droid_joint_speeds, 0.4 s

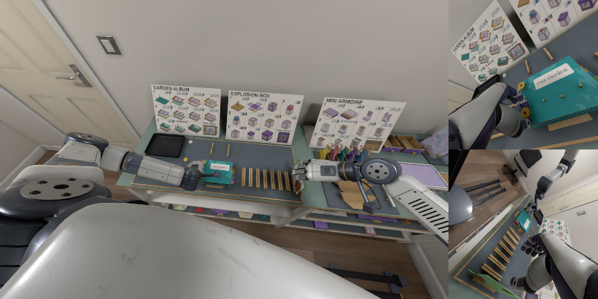R joints 40 60 -57 110 91 -55 -77, 468 -188 222, 35 7 -93, -25 97 -2, 60, tips 15 9 125, 21 84 125, 4 84 125, -12 85 122, -27 87 109. L joints 40 56 -96 118 2 -77 114, 385 256 66, 0 1 -100, -90 -44 0, 18, tips 16 -30 124, 24 -63 125, 6 -63 125, -10 -40 60, -21 -39 54. Torso joints 820. Base. Head 21 55. Camera 117 26 771, 54 20 -82, 36 -93 0

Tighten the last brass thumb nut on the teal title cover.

[0.00, 0.00, 0.00, 0.01, 0.00, 0.00, 0.00, 0.38, 0.000, 0.000, 0.000, 0.000, 0.000, 0.000, 0.000, 0.000, 0.000, 0.000, 0.000, 0.000, 0.000, 0.000, 0.000, 0.50, 0.40, -0.50, -0.18, -0.10, 1.83, -1.46, 0.97, 0.000, 0.000, 0.000, 0.000, 0.000, 0.000, 0.000, 0.000, 0.000, -0.001, -0.003, -0.006, -0.001, -0.002, -0.002, -0.002, 0.000, 0.000, 0.000, 0.00, 0.00]
